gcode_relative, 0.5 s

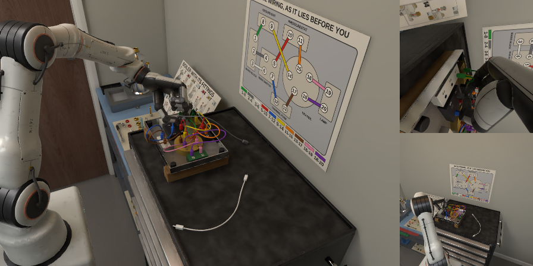R 561 218 86, 0 -73 -69, 100 -1 0, 0, tips 23 55 154, 26 77 156, 9 63 90, -14 60 80, -31 59 73. Base. Camera 238 -651 740, 34 72 -60, 91 -42 0

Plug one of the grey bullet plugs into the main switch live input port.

G91 G1 X2.5 Y0.0 Z4.7
